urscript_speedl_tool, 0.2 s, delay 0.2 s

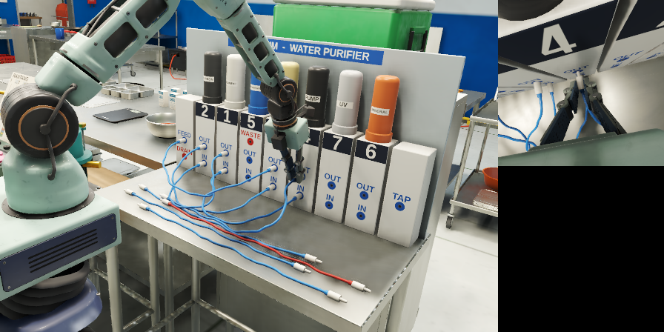R 150 441 1097, 26 91 34, 80 0 -60, 13. Base. Camera 563, 2 36 93, 100 -5 0

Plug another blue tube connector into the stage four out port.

speedl(in_tool([0.016, 0.000, 0.007, 0.00, 0.00, 0.00]), a=5)
rq_move(255)
set_base([0.000, 0.000, 0.00])
